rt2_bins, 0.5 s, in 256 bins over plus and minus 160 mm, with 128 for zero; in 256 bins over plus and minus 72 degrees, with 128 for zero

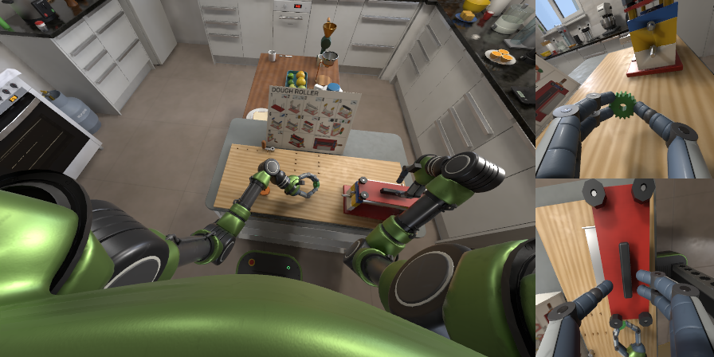R 433 -432 1116, 0 0 -100, -100 4 0, 32, tips 0 -25 145, 12 24 147, -12 24 147. L 478 -156 961, 30 -90 -33, -91 -16 -39, 25, tips 0 20 145, 12 -21 147, -12 -22 146. Base. Head 8 62. Camera 97 7 1696, 46 6 -88, 13 -99 0

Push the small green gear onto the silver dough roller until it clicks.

0 128 128 128 128 128 128 191 128 128 128 128 128 128 128 128 128 112 86 129 110 94 99 235 128 128 128 128 128 128 128 128 128 128 128 128 128 128
